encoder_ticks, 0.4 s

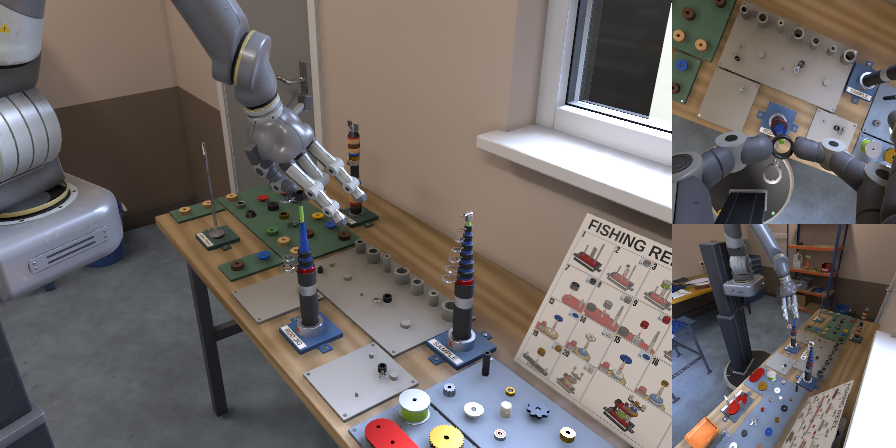R joints 79 20 58 139 139 -17 -69, 465 -159 302, 34 -4 -94, 0 -100 4, 18, tips 0 -23 158, 30 109 169, 0 18 160, -30 109 168. Torso joints 894. Base. Camera -266 -850 763, 68 57 -46, 63 -78 -4
2948,2273,2705,3631,3630,1859,1257,18,0,-23,158,30,109,169,0,18,160,-30,109,168,894,0,0,2048

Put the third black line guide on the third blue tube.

2834,2292,2577,3631,3547,1908,1327,2,0,-21,157,30,109,169,0,15,159,-30,111,168,894,0,0,2048
